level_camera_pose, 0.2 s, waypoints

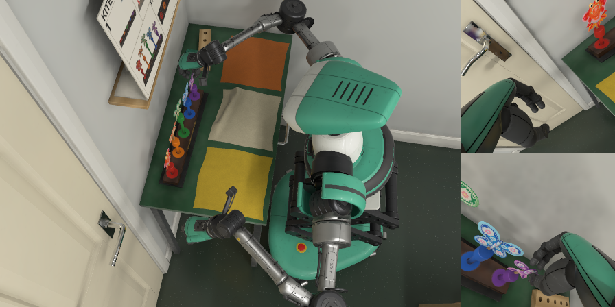R -175 1361 1004, 1 98 20, -97 -4 26, 11, tips 15 34 125, 24 59 126, 6 60 125, -10 41 58, -22 41 52. L -125 1360 407, 0 100 0, 98 0 -20, 26, tips 15 -26 124, 24 -67 126, 7 -67 125, -10 -41 66, -21 -39 60. Base. Camera 2293, -2 89 45, 100 2 0
R456840501501598520403496526011t500500500i500500500m500500500r500500500l500500500 L469840352500600500598500480026t500500500i500500500m500500500r500500500l500500500 B500500500

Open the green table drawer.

R458834501501598520403496526026t500493500i500508500m500507500r500499504l500499502 Li501500500
